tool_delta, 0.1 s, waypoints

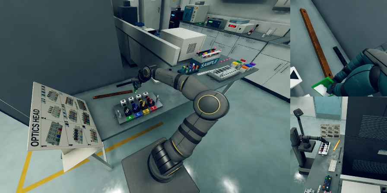R -65 451 519, -5 100 4, -73 -6 69, 0, tips 13 33 105, 14 45 106, 6 38 54. Base. Camera 584, 0 72 70, 100 0 0

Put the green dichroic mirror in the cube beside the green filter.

R500500500500500501501t501511496i501491497m500499501 B495540500
